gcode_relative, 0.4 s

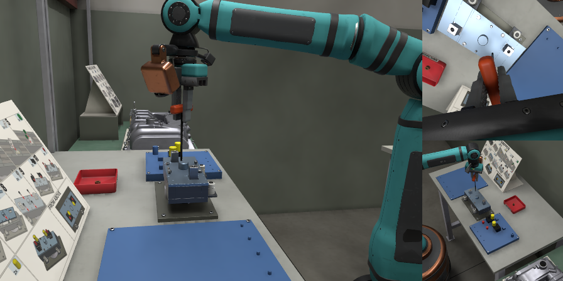R 575 -28 1113, 0 0 -100, -89 45 0, 17. Camera 450 753 1241, 7 -97 -23, -100 -8 3

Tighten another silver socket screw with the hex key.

G91 G1 X13.7 Y3.9 Z3.2 A-0.1 B-0.1 C47.1 S0.0
